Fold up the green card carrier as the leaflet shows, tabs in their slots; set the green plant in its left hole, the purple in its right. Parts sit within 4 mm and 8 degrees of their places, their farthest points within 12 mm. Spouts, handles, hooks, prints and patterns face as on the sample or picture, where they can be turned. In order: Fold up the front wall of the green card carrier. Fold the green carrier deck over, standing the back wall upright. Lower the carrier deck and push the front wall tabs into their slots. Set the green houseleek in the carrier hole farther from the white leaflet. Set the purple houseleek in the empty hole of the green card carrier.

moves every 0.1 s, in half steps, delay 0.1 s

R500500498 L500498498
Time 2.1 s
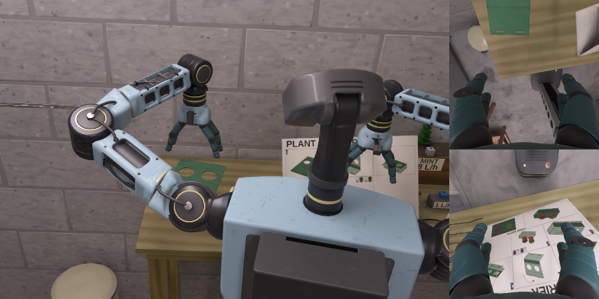C531 R602667509500600500402500521112t519434631i519566631m481566631r481434631e651611450 L486660521500600500598500479111t519566631i519434631m481434631r481566631e436620465

hold
hold
R502498496
R502498496
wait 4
Lt500499500m500501500r500502499
Lt500491501m500503500r500513494
Lt500479504m500515504r500517491
Lt500467504m500518505r500516490
Lt500467501m500518504r500516489
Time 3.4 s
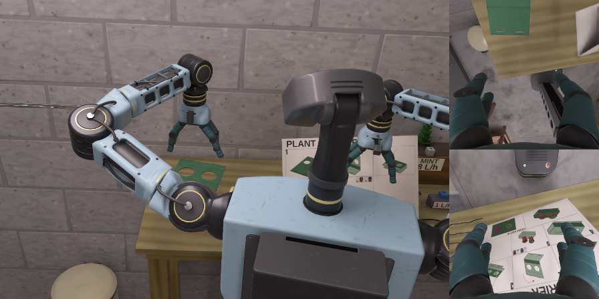C531 R602667509500600500402500521112t519434631i519566631m481566631r481434631e651611450 L486660521500600500598500479101t519551634i519434631m481442633r481579625e436620465

Lt500468496m500519502
Lt500469492m500519501r500507494
Lt500471488m500518500
Lt500473485m500518499
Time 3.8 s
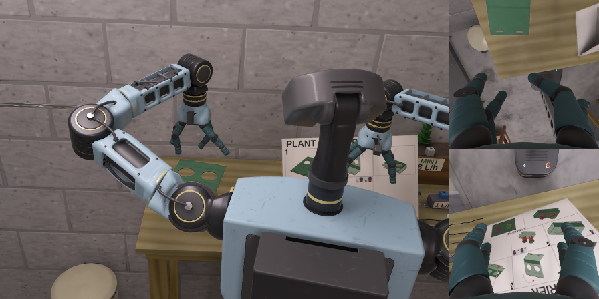C531 R602667509500600500402500521112t519434631i519566631m481566631r481434631e651611450 L486660521500600500598500479058t519509630i519434631m481464636r481591616e436620465

Lt500476481m500518497
Lt500480481m500518496
Lm500517495
Lm500517494
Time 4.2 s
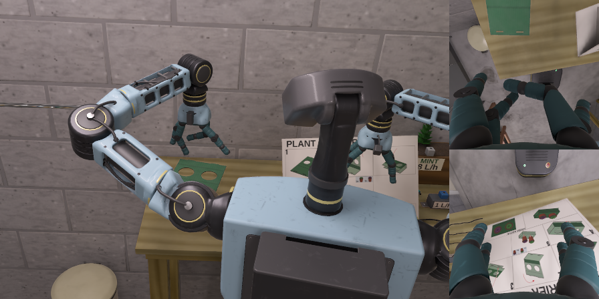C531 R602667509500600500402500521112t519434631i519566631m481566631r481434631e651611450 L486660521500600500598500479028t519479607i519434631m481485633r481592615e436620465

Lm500516493
Lm500516492
Lm500515491
L502498496m500512491
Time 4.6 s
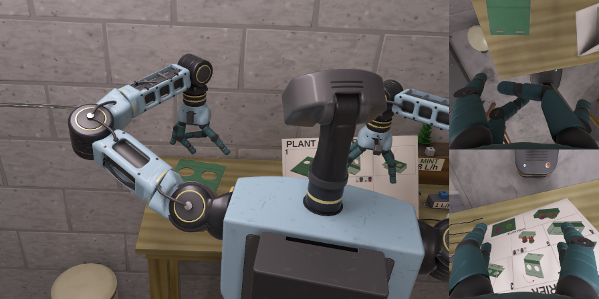C531 R602667509500600500402500521112t519434631i519566631m481566631r481434631e651611450 L486660521500600500598500479025t519475604i519434631m481504625r481592615e436620465

L503498494m500508493
Lm500506494
Lm500504494
Lm500503494
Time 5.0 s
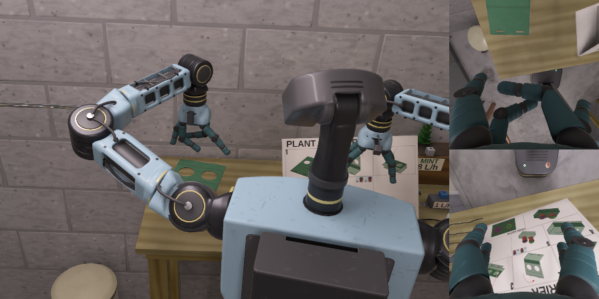C531 R602667509500600500402500521112t519434631i519566631m481566631r481434631e651611450 L487660521500600500598500479025t519475604i519434631m481514618r481592615e436620465

Lm500503495
Lm500503494
Lm500502494
R500496498 L500496496m500502494
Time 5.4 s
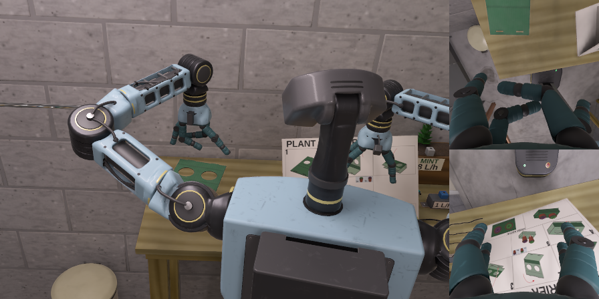C531 R602667509500600500402500521112t519434631i519566631m481566631r481434631e651611450 L487660521500600500598500479025t519475604i519434631m481518610r481592615e436620465

R500488498e500488502 L500486496m500502494e502486502
R500472498e500474502 L502472496m500502494e502472502
R502456496e500458502 L502456496m500501494e502454502
R502442496e498448500 L502442496m500501494e504444502
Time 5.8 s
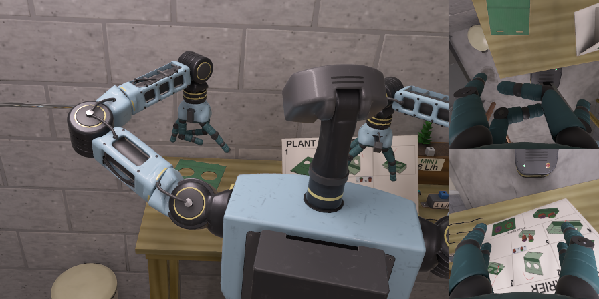C531 R602664509500600500402500521112t519434631i519566631m481566631r481434631e651610450 L487657521500600500598500479025t519475604i519434631m481521603r481592615e436618465

R502434496e498444500 L500432496m500501494e504442502
R500436496e498444502 L500434498m500501494e504442502
R500442498e498446502 L500440498m500500494e502444502
R500446498e498448502 L502446498m500500494e502444502
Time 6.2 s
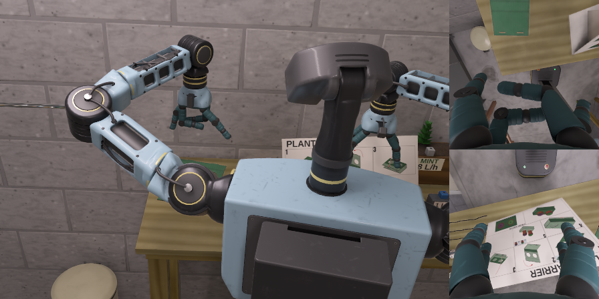C531 R602654509500600500402500521112t519434631i519566631m481566631r481434631e651601450 L486646521500600500598500479025t519475604i519434631m481522596r481592615e436609465

R500448498e498448502 L502446498m500500494e502446502
R500446496e500448502 L502446498m500500494e502446502
R500444496e500446502 L500444496m500500494e502444502
R502444496e500446502 L500444496e502444502
